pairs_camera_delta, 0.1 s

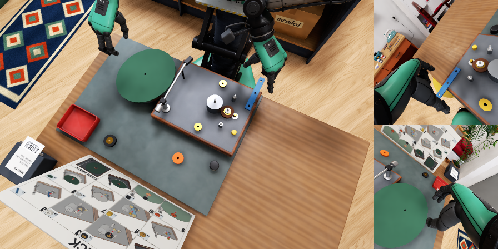R -206 -249 658, 6 30 95, -47 85 -24, 50, tips 15 14 124, 24 79 125, 6 79 125, -10 40 66, -22 39 60. L 226 -146 672, 4 31 95, -60 -75 27, 70, tips 15 12 123, 15 -102 125, 6 -43 75, -10 -40 66, -21 -39 60. Base. Camera 1588, -6 -30 -95

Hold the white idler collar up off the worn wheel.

R: position x=+0 y=+0 z=+0 grip=+1 thumb thumb_x=+0 thumb_y=+0 thumb_z=+0 index index_x=+0 index_y=+0 index_z=+0 middle middle_x=+0 middle_y=+0 middle_z=+0 ring ring_x=+0 ring_y=+0 ring_z=+0 little little_x=+0 little_y=+0 little_z=+0 | L: position x=-2 y=+2 z=-1 rotation rx=+0.1 ry=+0.3 rz=+0.9 grip=-5 thumb thumb_x=+0 thumb_y=-4 thumb_z=+1 index index_x=+0 index_y=+4 index_z=+0 middle middle_x=+0 middle_y=+0 middle_z=-1 ring ring_x=+0 ring_y=+0 ring_z=+0 little little_x=+1 little_y=+0 little_z=+0 | base forward=+0 left=+0 turn_left=+0.0
